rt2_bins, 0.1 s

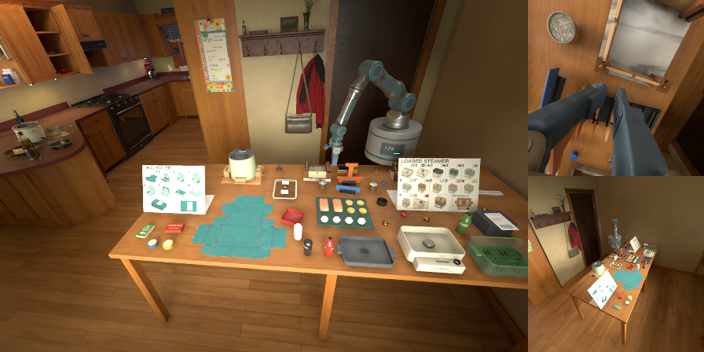R 405 -370 905, 0 -1 -100, -97 -23 0, 16. Base. Camera 1851 -239 1730, -76 -36 -55, -38 92 -7

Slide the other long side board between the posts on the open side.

0 119 146 127 128 128 129 210 128 128 128
